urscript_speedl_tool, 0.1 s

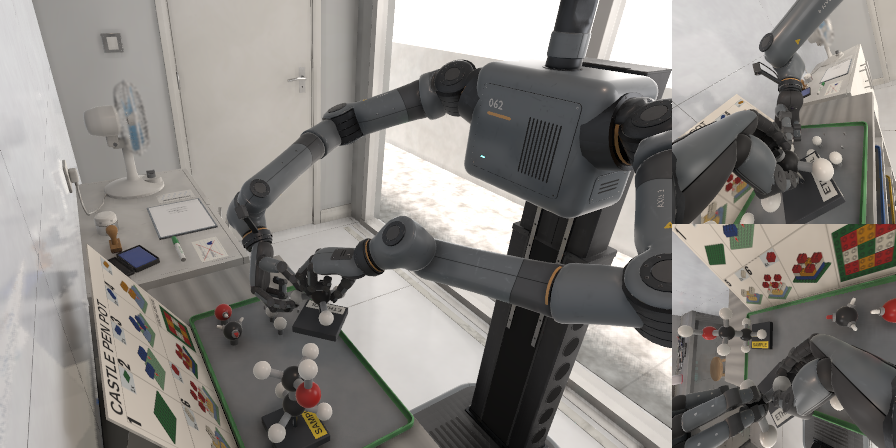R -73 538 708, 86 20 -47, -44 77 -47, 18, tips 16 30 123, 25 65 124, 6 65 124, -14 43 56. L -15 514 691, -23 96 17, 93 27 -26, 31, tips 16 -23 123, 26 -69 124, 6 -71 124, -14 -43 57. Base. Camera 1481, 1 47 88, 100 -2 0

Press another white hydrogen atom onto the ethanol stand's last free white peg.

speedl(in_tool([0.008, -0.022, 0.042, 0.00, 0.00, 0.00]), a=5) # right
rq_move(247) # right
set_thumb([0.000, 0.011, -0.010]) # right
set_index([0.000, -0.015, -0.005]) # right
set_middle([0.000, -0.015, -0.005]) # right
set_ring([0.000, 0.000, 0.000]) # right
speedl(in_tool([0.002, -0.014, 0.006, 0.00, 0.00, 0.00]), a=5) # left
rq_move(215) # left
set_thumb([0.001, -0.016, -0.010]) # left
set_index([0.000, 0.014, -0.001]) # left
set_middle([0.000, 0.013, -0.002]) # left
set_ring([0.000, 0.000, 0.000]) # left
set_base([0.000, 0.000, 0.00])
